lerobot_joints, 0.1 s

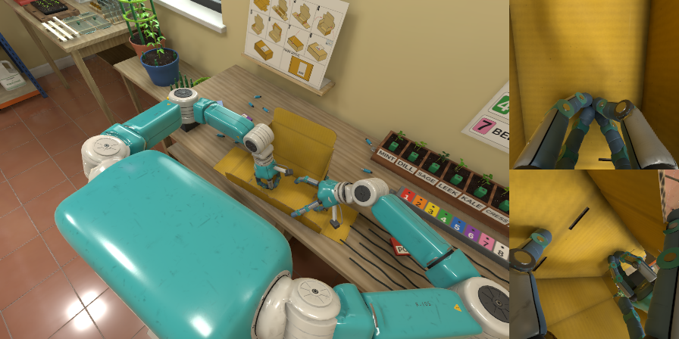R joints 64 70 -62 121 107 -48 -36, 401 -129 60, 0 70 -72, 0 72 70, 105, tips 0 -66 123, 92 0 113, 0 53 123, -96 0 108. L joints 80 31 -69 110 -103 79 -40, 386 -4 16, 5 -25 -97, -69 -71 14, 0, tips 0 7 124, 12 0 127, 0 -6 123, -8 0 123. Torso joints 313. Base. Camera -51 -229 733, 51 34 -79, 59 -81 3
{"right_j1.pos": 64.2, "right_j2.pos": 69.7, "right_j3.pos": -61.5, "right_j4.pos": 120.9, "right_j5.pos": 107.3, "right_j6.pos": -47.9, "right_j7.pos": -35.6, "right_grip.pos": 83, "right_thumb_x.pos": 0.0, "right_thumb_y.pos": -66.0, "right_thumb_z.pos": 123.1, "right_index_x.pos": 91.5, "right_index_y.pos": 0.0, "right_index_z.pos": 112.6, "right_middle_x.pos": 0.0, "right_middle_y.pos": 52.6, "right_middle_z.pos": 123.2, "right_ring_x.pos": -96.3, "right_ring_y.pos": 0.0, "right_ring_z.pos": 107.7, "left_j1.pos": 80.3, "left_j2.pos": 31.2, "left_j3.pos": -69.4, "left_j4.pos": 109.9, "left_j5.pos": -103.0, "left_j6.pos": 79.3, "left_j7.pos": -39.9, "left_grip.pos": 0, "left_thumb_x.pos": 0.0, "left_thumb_y.pos": 6.7, "left_thumb_z.pos": 123.7, "left_index_x.pos": 12.4, "left_index_y.pos": 0.0, "left_index_z.pos": 126.7, "left_middle_x.pos": 0.0, "left_middle_y.pos": -6.5, "left_middle_z.pos": 122.8, "left_ring_x.pos": -8.2, "left_ring_y.pos": 0.0, "left_ring_z.pos": 122.6, "t1.pos": 313.0, "forward.pos": 0.0, "left.pos": 0.0, "turn_left.pos": 0.0}

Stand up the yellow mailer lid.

{"right_j1.pos": 63.2, "right_j2.pos": 68.8, "right_j3.pos": -61.6, "right_j4.pos": 119.9, "right_j5.pos": 107.8, "right_j6.pos": -47.7, "right_j7.pos": -38.1, "right_grip.pos": 92, "right_thumb_x.pos": 0.0, "right_thumb_y.pos": -76.0, "right_thumb_z.pos": 120.1, "right_index_x.pos": 83.2, "right_index_y.pos": 0.0, "right_index_z.pos": 118.1, "right_middle_x.pos": 0.0, "right_middle_y.pos": 52.9, "right_middle_z.pos": 123.4, "right_ring_x.pos": -97.3, "right_ring_y.pos": 0.0, "right_ring_z.pos": 107.7, "left_j1.pos": 79.7, "left_j2.pos": 30.8, "left_j3.pos": -70.2, "left_j4.pos": 109.0, "left_j5.pos": -103.3, "left_j6.pos": 78.9, "left_j7.pos": -40.4, "left_grip.pos": 0, "left_thumb_x.pos": 0.0, "left_thumb_y.pos": 6.0, "left_thumb_z.pos": 123.0, "left_index_x.pos": 10.9, "left_index_y.pos": 0.0, "left_index_z.pos": 126.2, "left_middle_x.pos": 0.0, "left_middle_y.pos": -6.0, "left_middle_z.pos": 122.6, "left_ring_x.pos": -8.3, "left_ring_y.pos": 0.0, "left_ring_z.pos": 123.6, "t1.pos": 312.2, "forward.pos": 0.0, "left.pos": 0.0, "turn_left.pos": 0.0}
